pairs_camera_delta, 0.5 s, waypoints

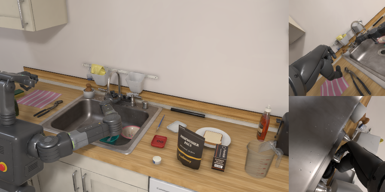R -180 7 1819, 71 -22 67, -70 -33 64, 20, tips 14 29 124, 17 66 124, 4 64 124, -10 40 62, -21 39 56. L -672 -62 1560, 38 59 71, -63 73 -27, 16, tips 17 -25 107, 17 -69 108, 6 -43 74, -10 -40 66, -21 -39 60. Base. Camera 865, 2 -90 -45

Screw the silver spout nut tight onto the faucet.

R: position x=-1 y=-1 z=+0 rotation rx=+0.0 ry=+7.9 rz=+4.2 grip=-15 thumb thumb_x=+8 thumb_y=+49 thumb_z=-30 index index_x=+3 index_y=-29 index_z=-12 middle middle_x=+1 middle_y=-25 middle_z=-14 ring ring_x=+0 ring_y=+1 ring_z=-4 little little_x=+0 little_y=+1 little_z=-4 | L: position x=+0 y=+0 z=+0 grip=+1 thumb thumb_x=+0 thumb_y=+0 thumb_z=+0 index index_x=+0 index_y=+0 index_z=+0 middle middle_x=+0 middle_y=+0 middle_z=+0 ring ring_x=+0 ring_y=+0 ring_z=-1 little little_x=+0 little_y=+0 little_z=+0 | base forward=+0 left=+0 turn_left=+0.0
